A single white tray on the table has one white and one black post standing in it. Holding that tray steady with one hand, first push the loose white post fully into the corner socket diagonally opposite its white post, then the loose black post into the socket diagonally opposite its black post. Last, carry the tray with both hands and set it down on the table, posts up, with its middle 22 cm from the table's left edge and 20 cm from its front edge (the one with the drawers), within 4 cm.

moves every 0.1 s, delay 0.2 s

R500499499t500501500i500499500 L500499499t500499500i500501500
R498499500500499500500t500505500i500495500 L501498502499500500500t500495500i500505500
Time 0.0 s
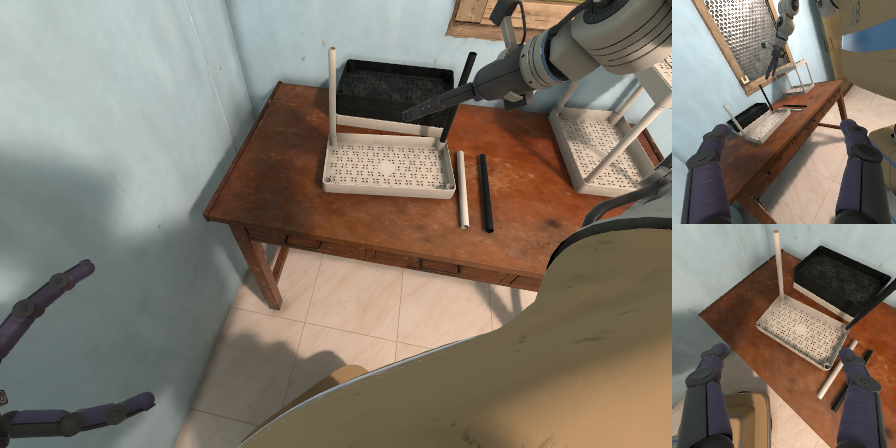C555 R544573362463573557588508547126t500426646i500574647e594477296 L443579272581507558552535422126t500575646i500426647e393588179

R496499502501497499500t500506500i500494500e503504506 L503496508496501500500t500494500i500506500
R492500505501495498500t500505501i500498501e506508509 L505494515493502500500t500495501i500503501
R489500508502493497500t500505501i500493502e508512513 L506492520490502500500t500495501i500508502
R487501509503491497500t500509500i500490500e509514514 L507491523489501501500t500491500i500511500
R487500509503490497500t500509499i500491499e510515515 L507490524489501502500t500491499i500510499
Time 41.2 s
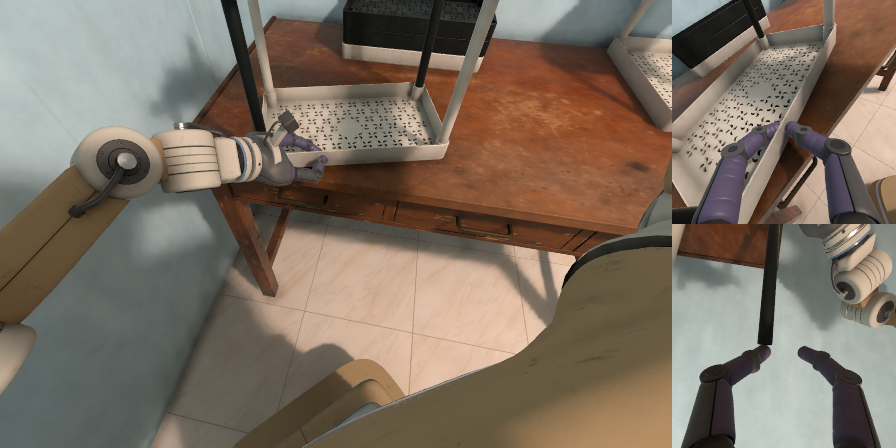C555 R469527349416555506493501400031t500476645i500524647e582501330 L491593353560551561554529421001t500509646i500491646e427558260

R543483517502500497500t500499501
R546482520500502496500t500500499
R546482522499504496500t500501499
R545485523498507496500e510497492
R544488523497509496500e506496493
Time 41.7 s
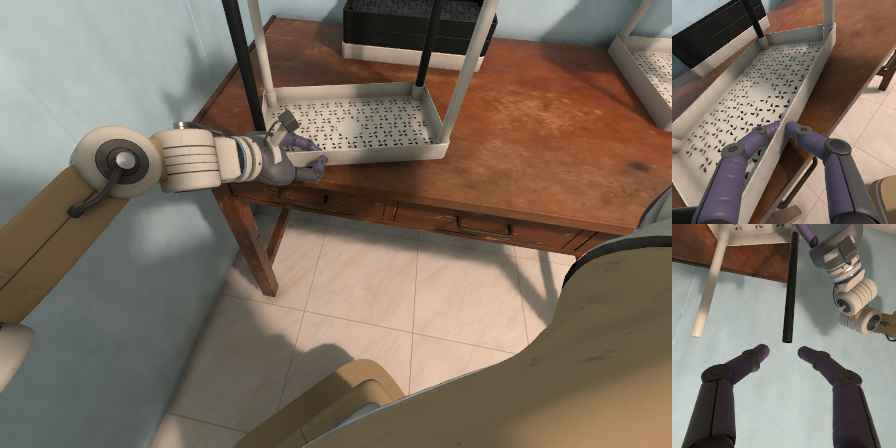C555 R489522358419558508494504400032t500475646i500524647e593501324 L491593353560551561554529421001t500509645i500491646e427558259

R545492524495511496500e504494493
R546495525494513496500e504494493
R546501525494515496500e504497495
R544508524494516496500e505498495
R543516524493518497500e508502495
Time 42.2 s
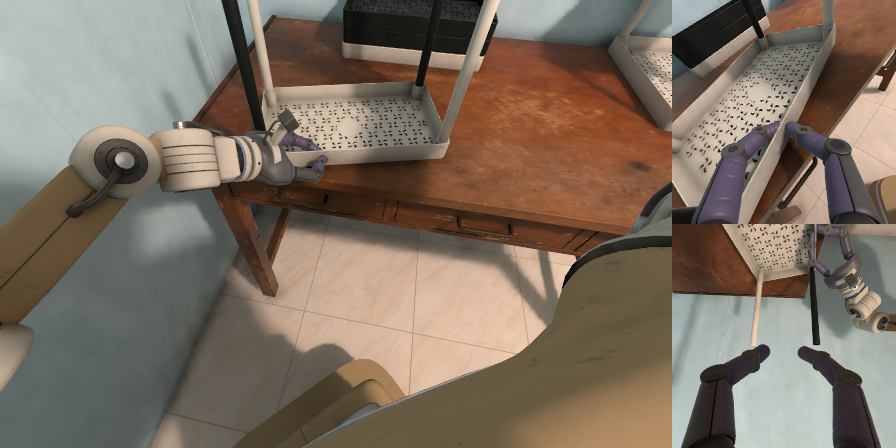C555 R513518371424563517476497403032t500476646i500524647e597500320 L491593353560551561554529421001t500509645i500491646e427558259

R540522523493518498500e511505495
R537529521493519498500e513511496
R533533518493519499500
R530538516493520500500
R527540514494519500500
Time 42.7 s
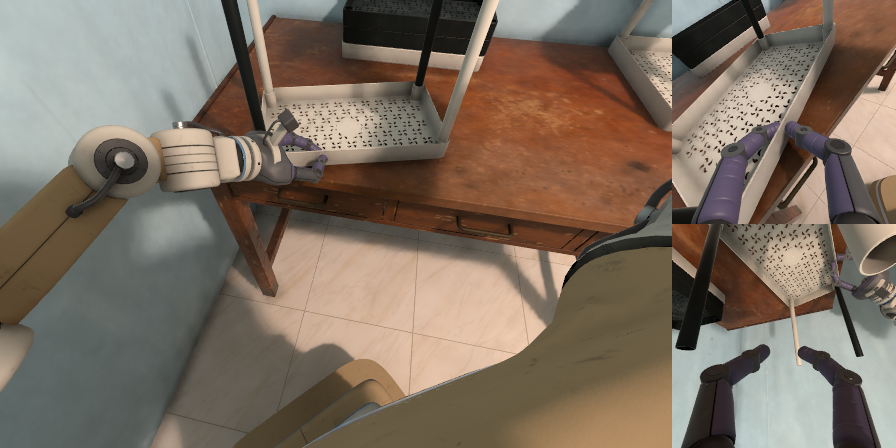C555 R534530384434569530447487416032t500476646i500524647e604505317 L491593353560551561554529421001t500509645i500491646e427558259

R523544512494518500500
R519545510495518501500i500499500
R515547509495518501500t500505499i500493498
R513548507496517502500t500505500i500495500
R509550506497518502500t500507498i500490497
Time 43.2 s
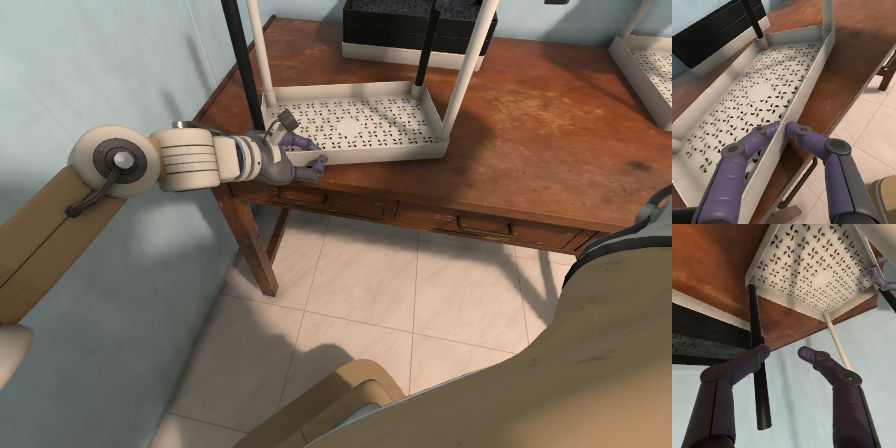C555 R546553392445572542424477440032t500476646i500524647e611520317 L491593353560551561554529421001t500509645i500491646e427558259

R504548505497518502500t500502501i500499501
R499538503498515502500t500507498i500490497
R496527501500511502500t500499501i500503502
R497513499500507501500i500503501
Rt500496501
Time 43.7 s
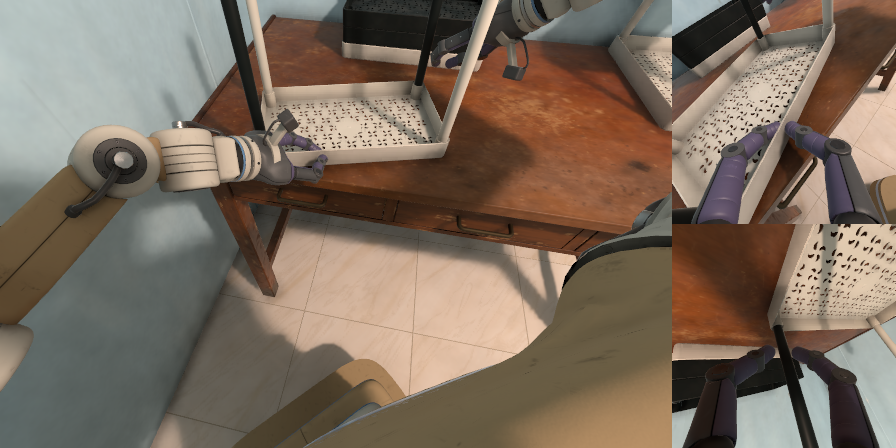C555 R549576396456573553411471465014t500484645i500514645e614531316 L491593353560551561554529421001t500509645i500491646e427558259

hold
hold
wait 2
R500498499
R500497500
hold
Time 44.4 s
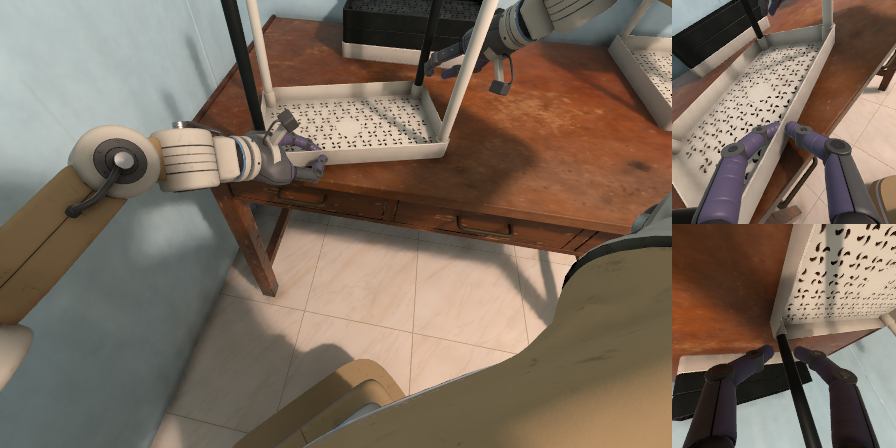C555 R549579396458573554409471469022t500480646i500519646e614531317 L491593353560551561554529421001t500509645i500491646e427558259

hold
hold
R498510500501499500500t500502499i500497499
R496521501t500508497i500488496
R497528501t500503499i500495498
R497526500t500508497i500487495
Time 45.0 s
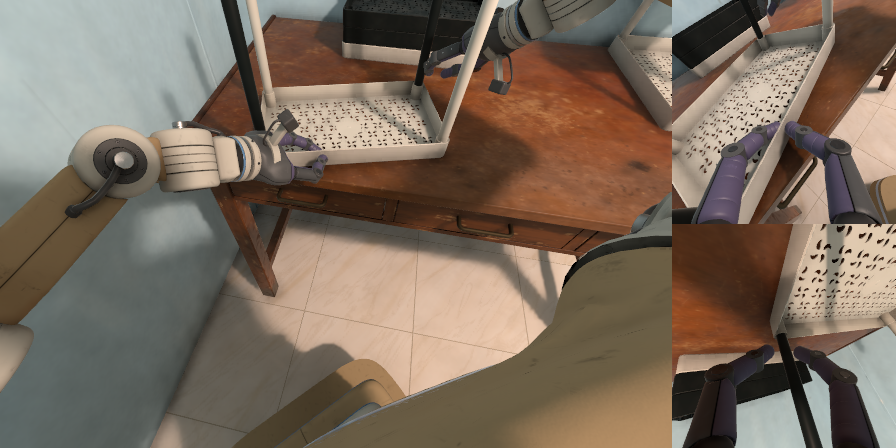C555 R548582397458573554410471468020t500481645i500518646e614531317 L491593353560551561554529421001t500509645i500491646e427558259

R499520500t500499501i500501501
R500514499t500505499i500493498
R501507498t500507498i500488496
Rt500496502i500507503
Ri500511504
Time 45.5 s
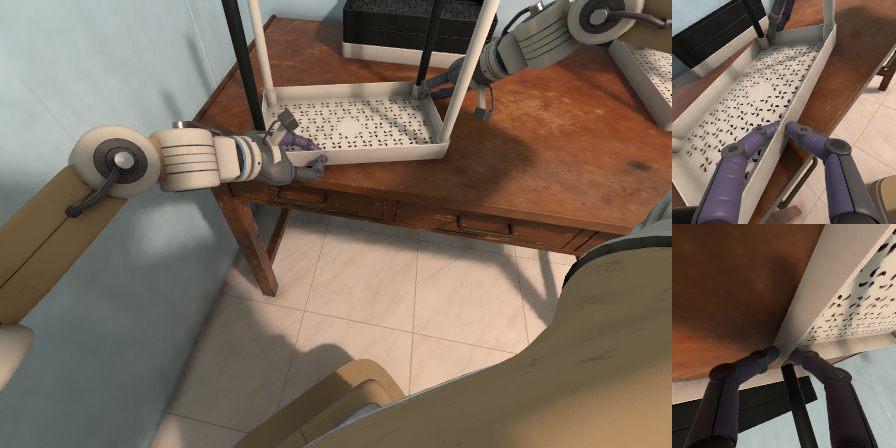C555 R547593397458573554410471468004t500488644i500509644e613531318 L491593353560551561554529421001t500509645i500491646e427558259

Rt500497502i500502502
Rt500511496i500483493
Rt500521490i500468483
Rt500502501i500498501
Rt500501500i500497499
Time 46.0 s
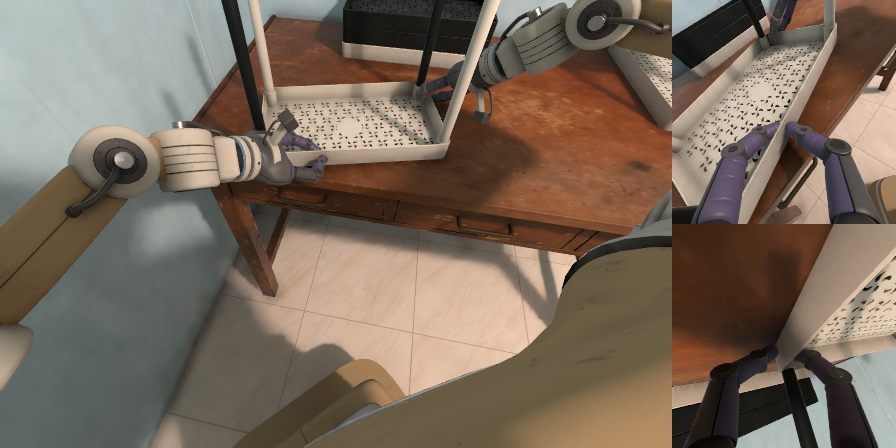C555 R547593397457572554410471468000t500490644i500507644e613532318 L491593353560551561554529421001t500509645i500491646e427558259

Rt500509496i500484492
Rt500519489i500471481
Ri500471481
Rt500519490i500471481
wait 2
R500494499 L500494498t500487494i500520490
R500489499 L499490498t500480488i500530481
R499482499 L499483499t500478487i500532479
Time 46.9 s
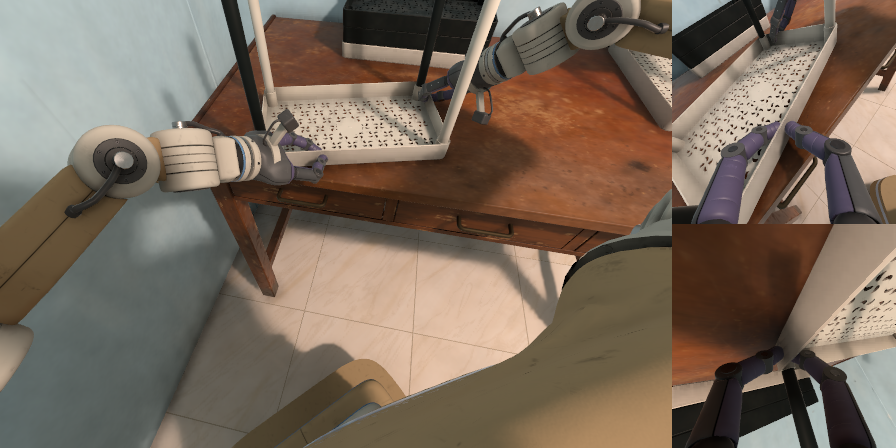C555 R547593397458572554410471468000t500493643i500506644e613531318 L491593353560551561554529421001t500509645i500491646e427558259

R498478500 L498478499500499500500i500533479
R496474501500499500500 L497474500t500480489
R495474502 L495474501500498500500i500533478
R493477504500498500500 L495477502500498500500
R492482505e491487507 L494482502500497500500
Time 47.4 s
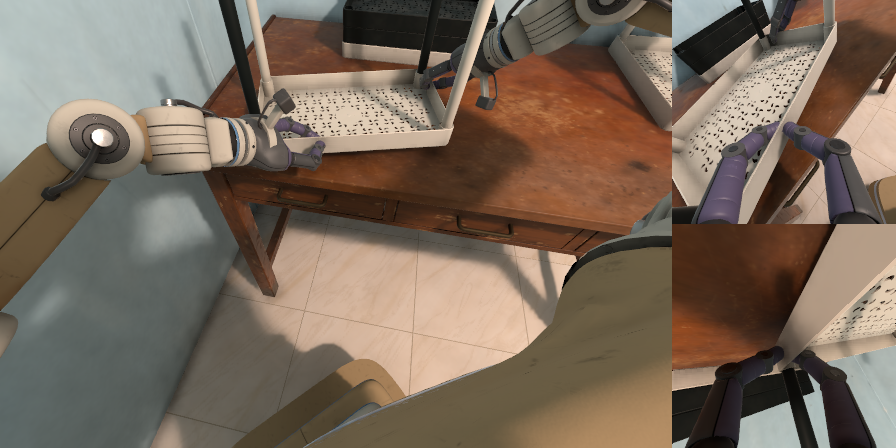C555 R546584398457572554410471468000t500493643i500506644e612527319 L490584354560552561555529422000t500507644i500492646e426552261

R495488503e493494506 L496489501
Re497499503 L498495499501499500500
hold
hold
hold
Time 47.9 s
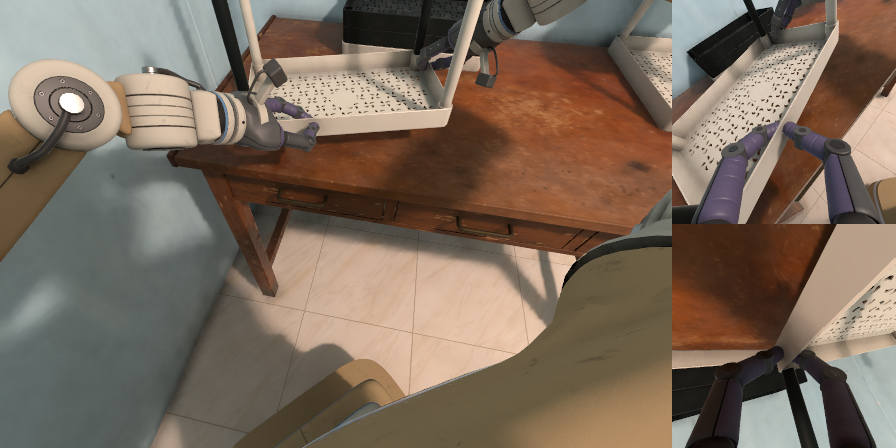C555 R544579400457573553410471466000t500493643i500507644e609525320 L489578355558552563557529423000t500507644i500492646e425550261

hold
L499497498
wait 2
Rt500517491i500470480
Lt500481490i500534478
L499498498
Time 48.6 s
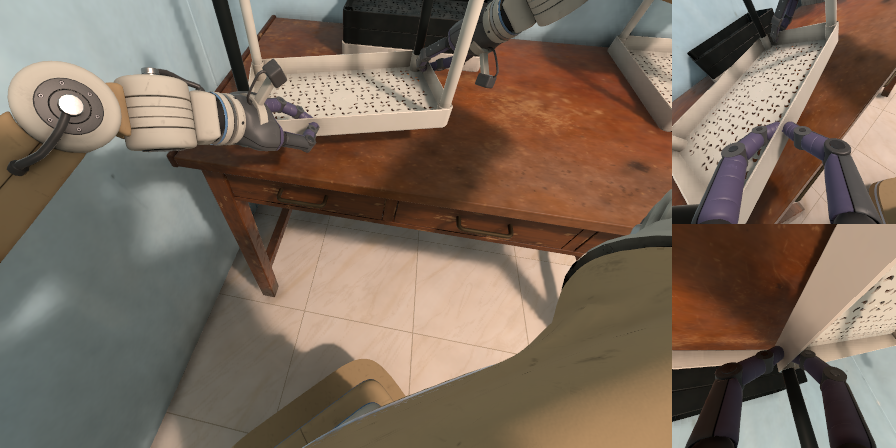C555 R544579400457573553410471466000t500493643i500507644e610525320 L489578355558551563557529423000t500507644i500492646e425550261

R496497502500499500500 L496497500500498500500
R489495508500498500500 L491495504500496500500
R481495515500497500500 L485495508501495500500
R476496519501496500500 L481497511501493500500
R474500521501495500500 L480501512500492500500
R473505521500495500500 L480505512500492500500
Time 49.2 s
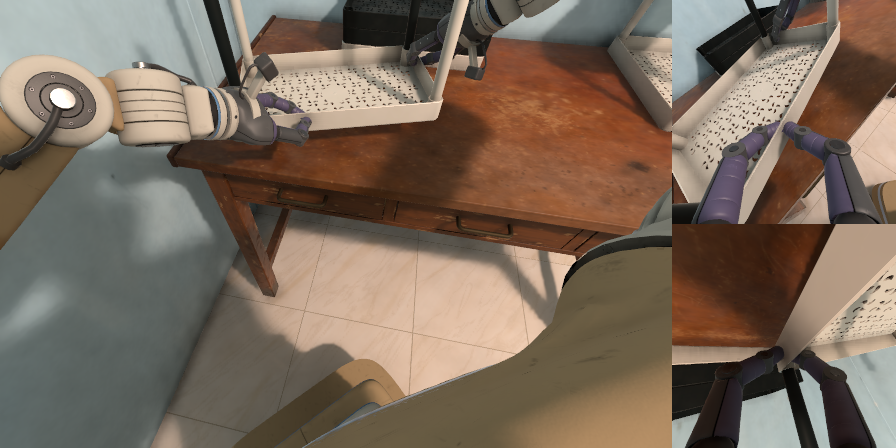C555 R537578406455573552412471463000t500493643i500507644e602518325 L483577359554551566562529427000t500507644i500492646e425549261

R474510519500496501500 L482510511500493501500
R477514516501496501500 L484515509501493501500
R482517513501497500500 L487518507501494500500
R485520510501497500500 L489520505501495500500i500534476
R490519506 L493519503
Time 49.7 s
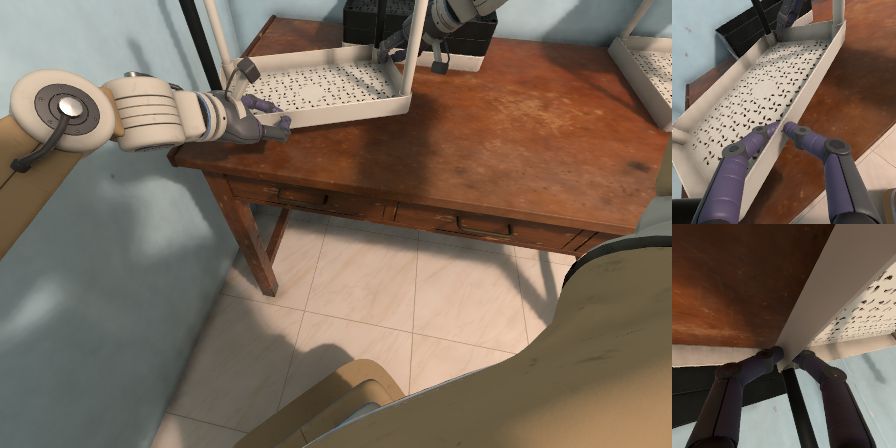C555 R524584416451573548415471457000t500493643i500506644e586517334 L475584365546552572569529434000t500507644i500492646e426551261

R496517501 L497517500500498500500
R500512499 L500512499
R501509498 L500508498
R500505498t500509496i500483491 L500504498t500490496i500519490
Rt500501500i500499500 Lt500499500i500501500
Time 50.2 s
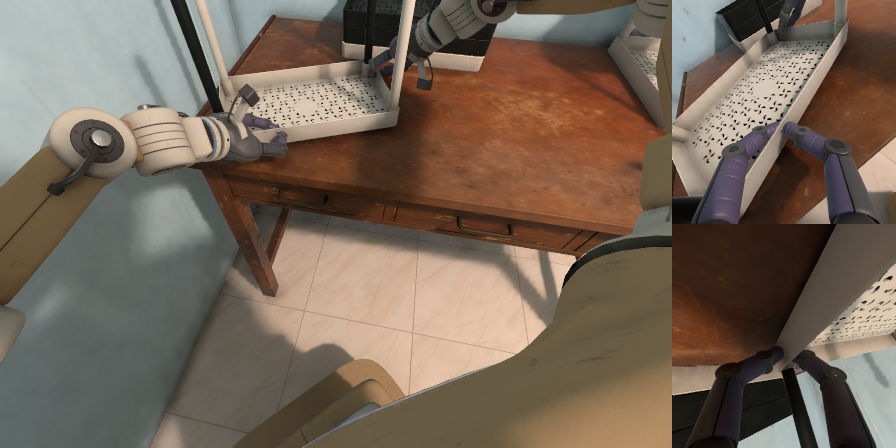C555 R522593418450572548415471455000t500493644i500506644e582522337 L473593366545552573571529436000t500507644i500492646e428554260

Rt500498500i500502500 Lt500502500i500498500
Rt500496500i500504500 Lt500504500i500496500
Rt500493500i500507500 Lt500511500i500490499
Rt500491502i500509501 Lt500514501i500489499
Rt500494501 Lt500510501i500492500
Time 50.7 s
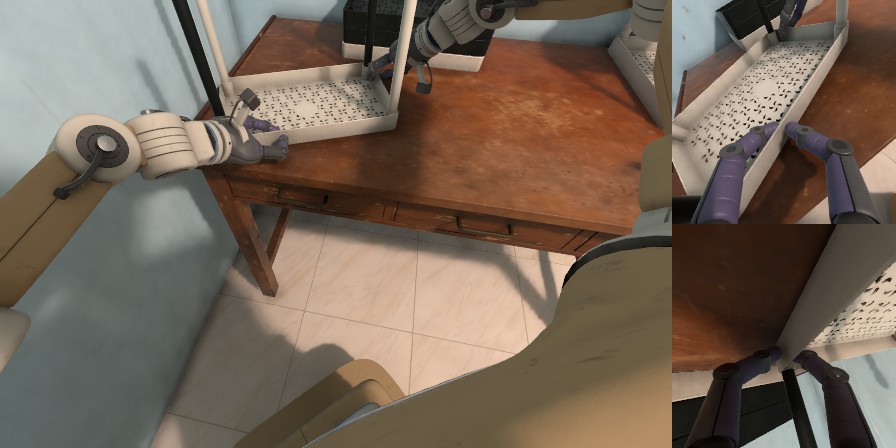C555 R522594418450572548415471455006t500488644i500511645e582522337 L473593366544552573571529436008t500512645i500487647e428555260

Rt500497501i500504501 Lt500504501i500497500
hold
Lt500499500
Lt500499500
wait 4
L500498496
hold
hold
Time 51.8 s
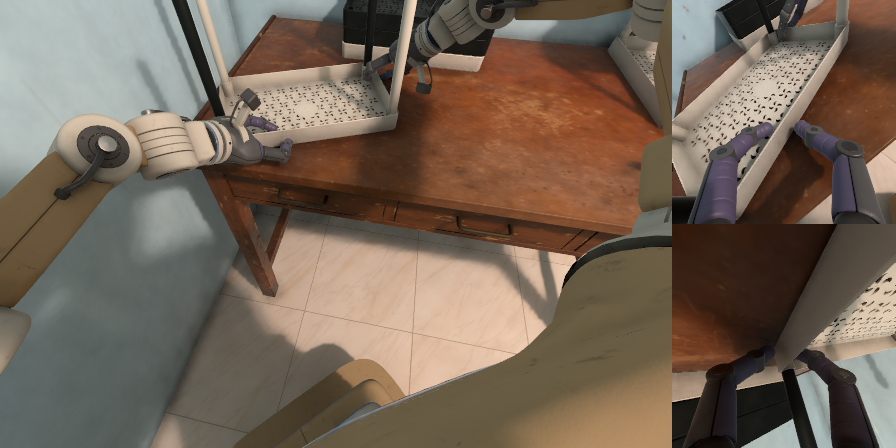C555 R522594418450572548415471455019t500482645i500518646e582522337 L473593366544552573571529436024t500520646i500480647e428555260

hold
R500486498 L501488498e500490503
R502474498 L500477497
R508463496 L497465493
R517460495 L493461487
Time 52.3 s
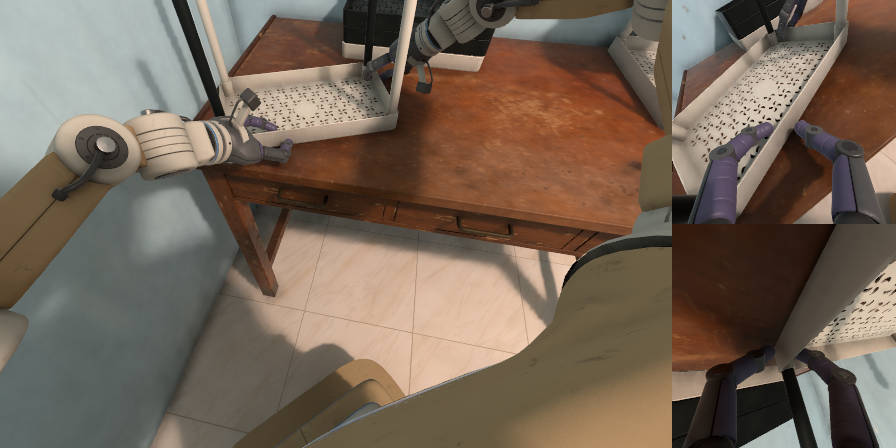C555 R522591418450572548415471455019t500482645i500518646e583520336 L473590366544552573571529436024t500520646i500480647e426552260

R531468492 L487466476
R542480489 L481477467
R548487488 L478483462e462508482
R548489488 L477487462
R538491490 L481490469
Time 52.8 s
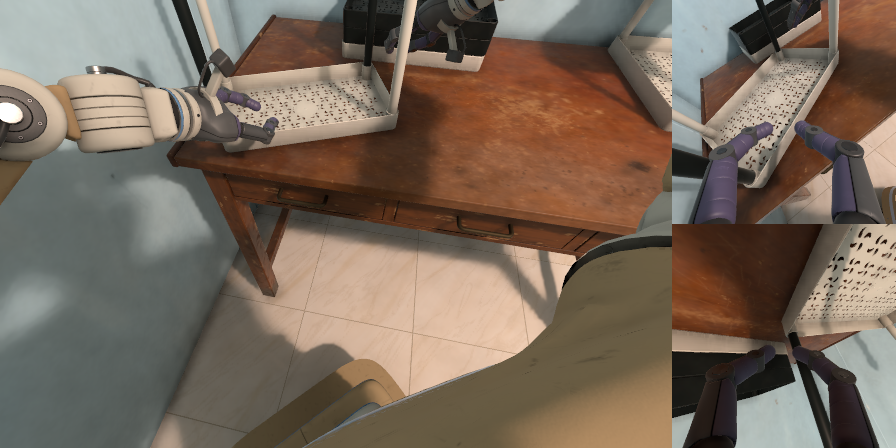C555 R536576415450572548416471455019t500482645i500518646e597516328 L467575356544551574572530437024t500520646i500480647e410553255

R527494492 L487493478
R514496496 L493497488
R505498498
hold
hold
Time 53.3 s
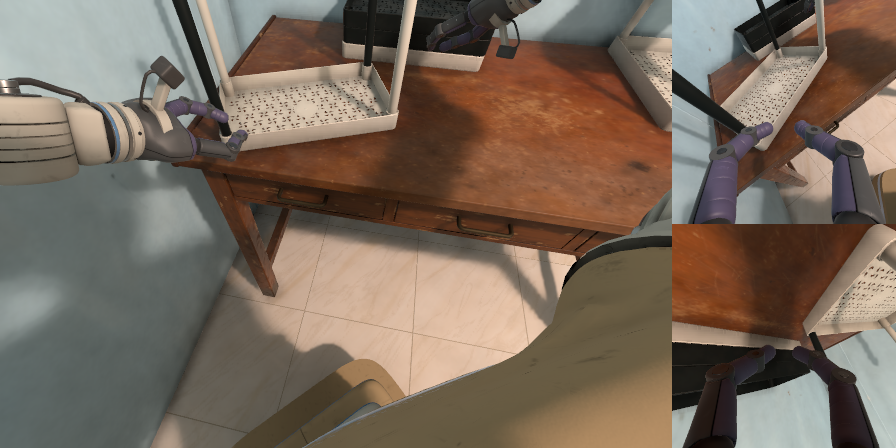C555 R551574412450572548416471455019t500482645i500518646e603517324 L460572345544551574572529437024t500520646i500480647e402555250

hold
hold
L500498499
hold
R500498498
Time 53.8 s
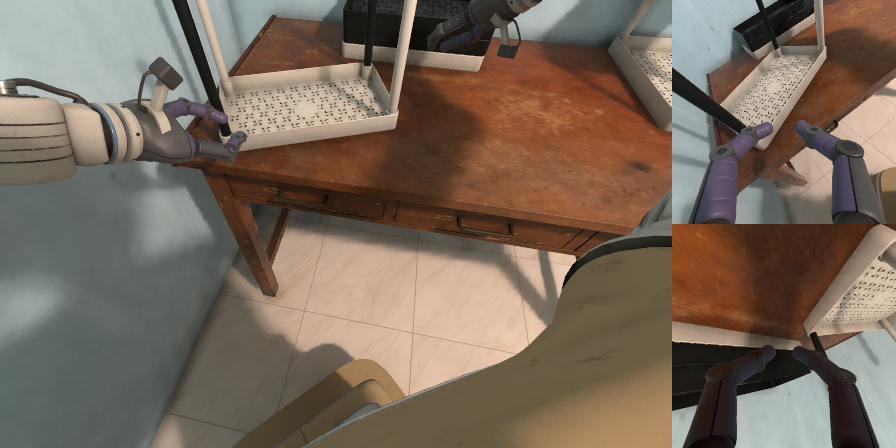C555 R551574412450572548415471455019t500482645i500518646e603517324 L460572345544552573571529436024t500520646i500480647e402555250

hold
hold
hold
hold
hold
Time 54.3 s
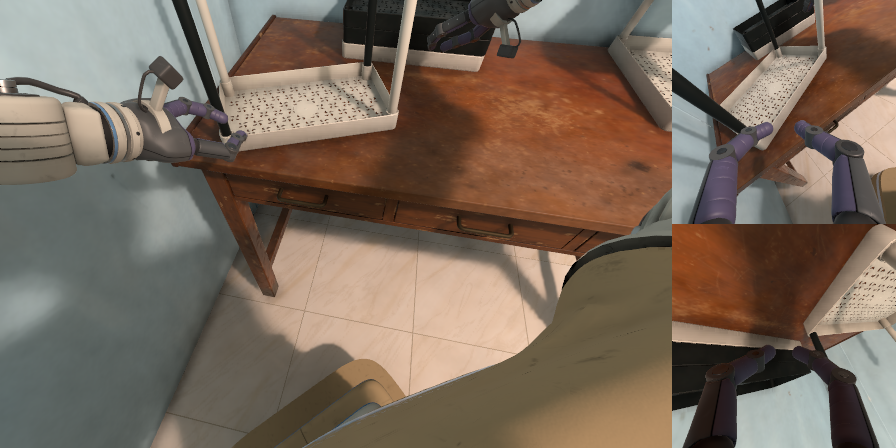C555 R551574412450572548415471455019t500482645i500518646e603517324 L460572345544552573571529436024t500520646i500480647e402555250

done
